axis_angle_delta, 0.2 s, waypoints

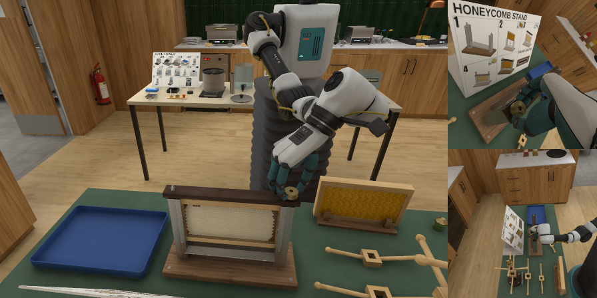R 604 -221 252, 0 1 -100, 24 -97 -1, 26, tips 15 26 124, 24 68 125, 6 67 125, -10 40 66, -21 39 60. Base. Camera 1013 -397 599, -86 7 -50, 9 100 -2

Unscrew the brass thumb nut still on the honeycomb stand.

position: -0.1 0.0 0.0; rotation: 0.00 0.00 1.00 24.4; gripper: 0.7; thumb: 0.2 2.1 -0.7; index: -0.1 -1.0 -0.3; middle: 0.0 -1.0 -0.4; ring: 0.0 0.0 -0.2; little: 0.1 0.0 -0.2
base: 0.0 0.0 0.0
